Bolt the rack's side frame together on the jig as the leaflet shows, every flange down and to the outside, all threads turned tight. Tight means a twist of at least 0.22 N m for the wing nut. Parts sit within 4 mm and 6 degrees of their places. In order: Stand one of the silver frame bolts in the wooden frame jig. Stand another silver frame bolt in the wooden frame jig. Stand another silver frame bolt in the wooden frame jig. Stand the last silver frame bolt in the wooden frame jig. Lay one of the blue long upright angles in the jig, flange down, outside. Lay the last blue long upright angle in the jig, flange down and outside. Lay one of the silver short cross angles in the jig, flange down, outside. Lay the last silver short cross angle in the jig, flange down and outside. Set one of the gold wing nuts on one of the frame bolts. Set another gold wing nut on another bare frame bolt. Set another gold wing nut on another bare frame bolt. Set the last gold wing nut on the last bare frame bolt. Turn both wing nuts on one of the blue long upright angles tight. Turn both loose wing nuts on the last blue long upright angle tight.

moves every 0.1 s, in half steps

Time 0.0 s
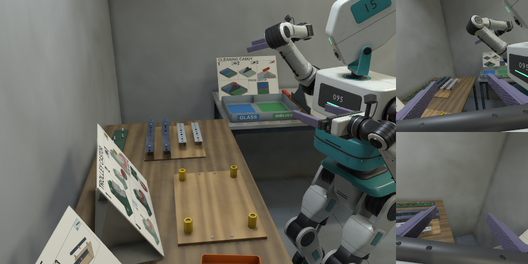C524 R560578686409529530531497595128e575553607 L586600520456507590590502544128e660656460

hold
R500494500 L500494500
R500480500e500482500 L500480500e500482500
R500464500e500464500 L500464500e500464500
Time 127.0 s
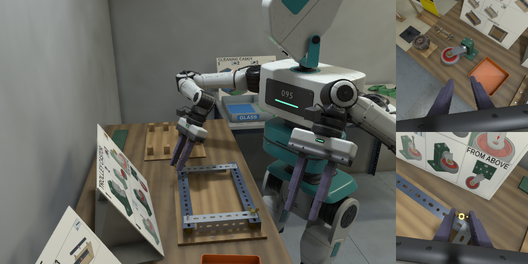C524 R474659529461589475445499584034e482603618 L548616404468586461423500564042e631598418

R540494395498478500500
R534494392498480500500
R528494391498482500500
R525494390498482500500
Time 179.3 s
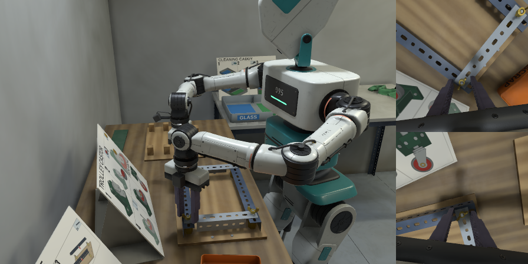C524 R479665541500600500519500598042e492605615 L486665466500600500585500448043e554602436

R500500500498380500500 L500498500500382500500
R500500500500382500500 L500500500500382500500
R500500500500382500500 L500502500500380500500
R500500498500382500500 L500502500500380500500
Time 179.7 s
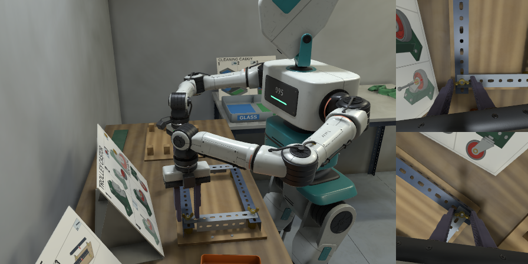C524 R479665541500600500435500576042e492604615 L486665466500600500594500534043e554603436

R500500500498382500500 L500500500500382500500
R500500500498382500500 L500500500500382500500
R500500500500382500500 L500500500500382500500
R500500500500380500500 L500500500500382500500
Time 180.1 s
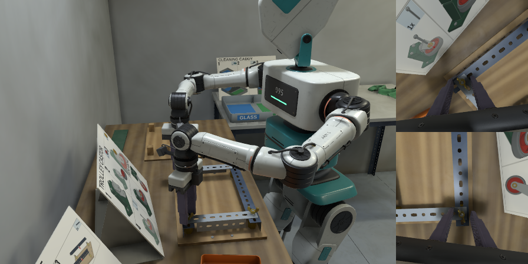C524 R479665541500600500400500497042e491602615 L486665466500600500532500595043e554605437

R500500500500380500500 L500500500500382500500
R500500500500382500500 L500500500500382500500
R500500500500382500500 L500500500500380500500
R500500500500382500500e498486500 L500500500500380500500
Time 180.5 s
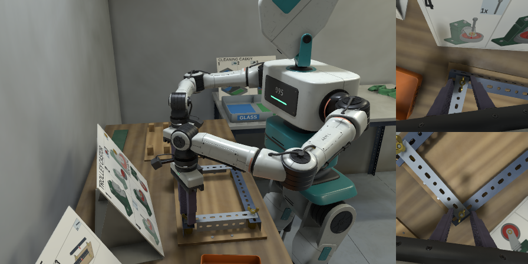C524 R479665541500600500440500420042e491601615 L486665466500600500446500584043e554607437

R500500500500382500500 L500500502500382500500
R500500500500382500500 L500500500500382500500
R500500500500382500500 L500500500500382500500
R500500500500380500500 L500500500500382500500
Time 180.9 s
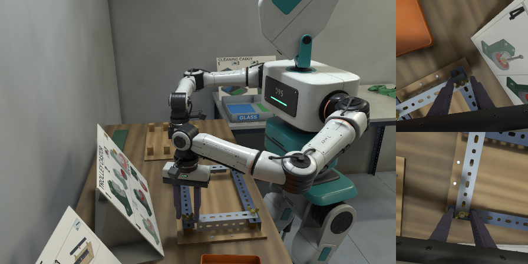C524 R479665541500600500524500403042e491600615 L486665466499600501401499511043e554609437

R500500500500380500500 L500500500500382498500e495516511
R500500500500382500500 L500500500500382498500
R500500500500390500460 L500502500500390500460
R500500500500432500460 L500500500500430500460
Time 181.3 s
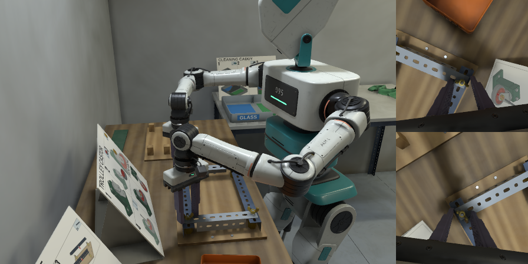C524 R479665541500600500590500457042e491599615 L485665466500600500428500431043e554612439

R500500500500476500460 L500500500500474500460
hold
R500500500500500500471 L500500500500502500471
hold
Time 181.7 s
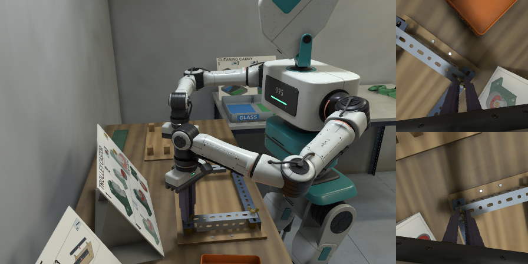C524 R479665541500600500594500467014e491599615 L486665467500600500436500423014e554613439

hold
hold
R500500500500550500500 L500500500500550500500
R500500500500600500500 L500500500500598500500
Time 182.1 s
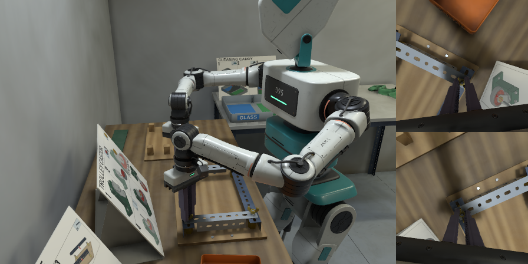C524 R479665541500600500583500444013e491599615 L486665467500600501418500442014e554612439

R500500500500618500500 L500500500498616500500
R500500500500618500500 L500500500498618500500
R500500500500618500500 L500500500500620500500
R500500500500618500500 L500500500500620500500
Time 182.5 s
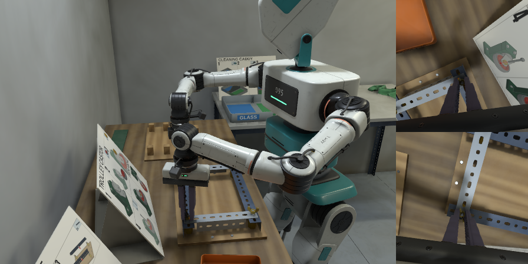C524 R479665541500600500508500400013e491600615 L485665467500600500404500527014e554609438

R500500500500618500500 L500500500500618500500
R500500500500620500500 L500500500500618500500
R500500498500620500500 L500500500500618500500
R500500498498618500500 L500500498500620500500
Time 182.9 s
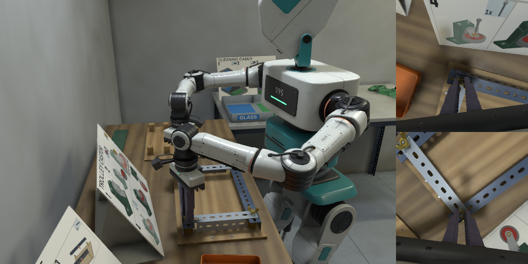C524 R479665541500600501427500431013e491601615 L485665467500600500461500592014e554607437

R500500498498618500500 L500500498500620500500
R500500498498620500500e500500502 L500500500500618500500
R500500498500620500500 L500500498500618500500
R500500498500618500500 L500500498500618500500
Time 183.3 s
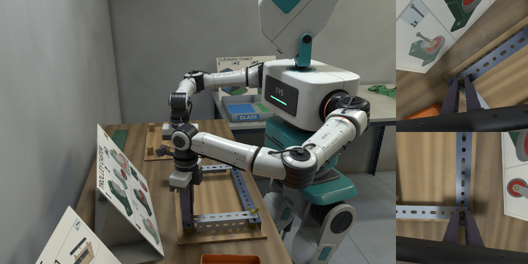C524 R479665541500600500401500514013e491602615 L485665467500600500547500588013e554605437

R500500498500618500500 L500500498500618500500
R498500498500618500500 L500500498500620500500
R498500498500620502500 L500500498500620500500
R498500498500620502500 L500500498500618500500
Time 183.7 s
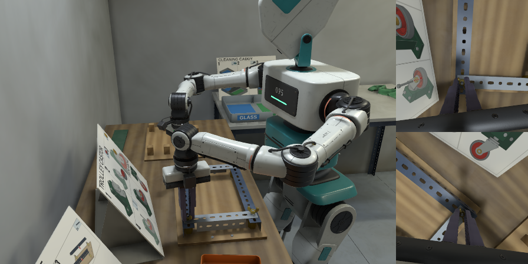C524 R479665541500600500449500586013e491603615 L486665467500600500598500518013e554604436

R498500498500618502500 L500500498500618500500
R498500498500618500500 L500500498500618500500
R498500498500620502500 L500500498498618500500
R498500498500620502500 L500500498498620500500
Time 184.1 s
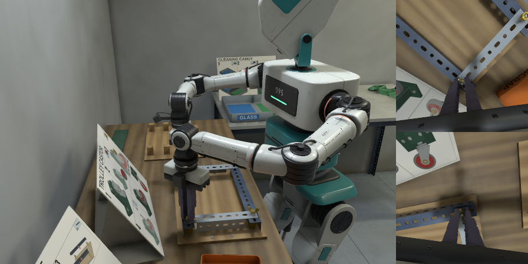C524 R479665541500600500535500594013e492605615 L486665467500600500576500435014e554602436

R498500500500618502500 L500500498500620500500
R498500500500618500500 L500500498500618500500
R498500500500620500500e500500502 L500500498500618500500
R498500500500612500530 L500500498498610500529
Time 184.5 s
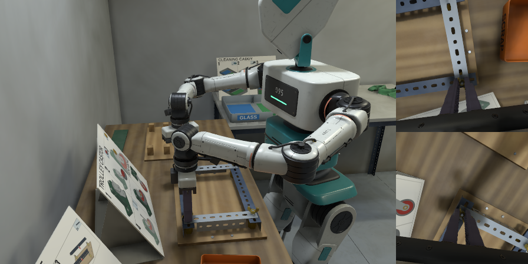C524 R479665541500600500595500532013e492607615 L486665467500600501497501400013e554601436

R498500500500568500500 L500500498498570500500
R498500500500524500500
L500500498500504500500
hold
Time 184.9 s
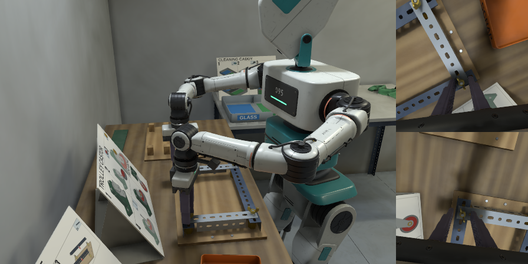C524 R478665541500600499599500512043e492607615 L486665466500600500476500403042e554601436

hold
R500502500500492500500 L500500502500490500500
R500500500500450500500 L500500502500450500500
R500500500500406500500 L500500502500406500500
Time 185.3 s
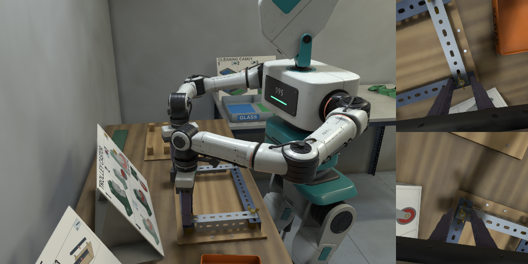C524 R478665541500600499593500537043e492607615 L486665466500600500502500400043e554601436

R500500500500386500500 L500500502500386500500
R500500502500382500500 L500500500500382500500
R500500500500380502500 L500500500500382500500
R500500500498380502500 L500500500500382500500
